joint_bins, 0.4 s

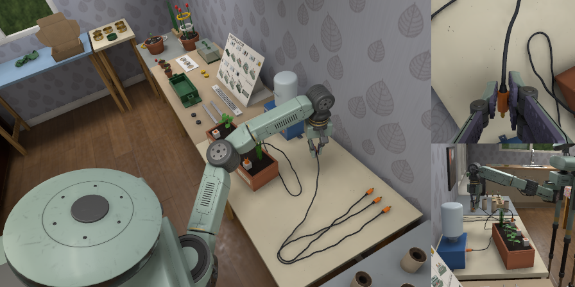R joints -54 107 81 63 76 105 100, 798 210 181, -1 -3 -100, -92 38 -1, 13. Torso joints 591. Base. Camera 320 -331 1001, 14 69 -71, 90 -39 -20

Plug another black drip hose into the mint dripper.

84 123 101 124 85 134 53 1 128 128 128 128
